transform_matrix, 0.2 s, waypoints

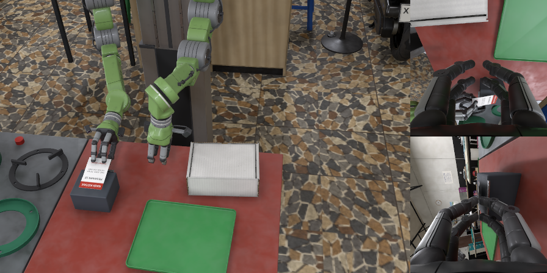R 554 -63 98, 97 8 -21, -21 -1 -98, 0, tips 18 -7 146, 18 7 145, -18 7 146, -18 -7 146. L 552 149 155, -1 -14 -99, 100 8 -2, 13, tips 18 14 147, 18 -14 146, -18 -14 147, -18 14 146. Base. Camera 1512 566 1179, -71 -20 -68, -23 97 -4
right matrix: 0.083 -0.210 0.974 0.554 -0.997 -0.014 0.082 -0.063 -0.004 -0.978 -0.211 0.098; gripper: 0.000; thumb: 0.018 -0.007 0.146; index: 0.018 0.007 0.145; middle: -0.018 0.007 0.146; ring: -0.018 -0.007 0.146
left matrix: -0.082 0.997 -0.005 0.552 0.987 0.080 -0.140 0.149 -0.139 -0.017 -0.990 0.155; gripper: 0.013; thumb: 0.018 0.014 0.147; index: 0.018 -0.014 0.146; middle: -0.018 -0.014 0.147; ring: -0.018 0.014 0.146
base: 0.000 0.000 0.000

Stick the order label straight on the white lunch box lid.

right matrix: 0.083 -0.222 0.972 0.552 -0.997 -0.019 0.081 -0.063 0.001 -0.975 -0.223 0.133; thumb: 0.018 -0.005 0.150; index: 0.018 0.005 0.145; middle: -0.018 0.004 0.146; ring: -0.018 -0.004 0.146
left matrix: 0.060 0.998 0.002 0.552 0.988 -0.059 -0.140 0.148 -0.140 0.010 -0.990 0.154; thumb: 0.018 0.015 0.147; index: 0.018 -0.015 0.146
